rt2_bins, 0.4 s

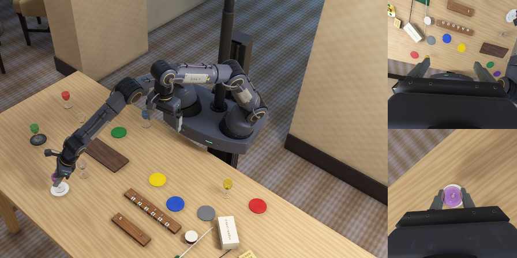R 711 -407 870, 35 -36 -86, -71 -70 0, 41. L 513 29 1277, 0 0 -100, 0 -100 0, 110. Base. Camera 1464 656 2346, -64 -34 -69, -50 86 4

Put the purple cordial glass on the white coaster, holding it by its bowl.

0 128 127 127 128 128 128 111 128 128 128 128 128 128 0 128 128 128
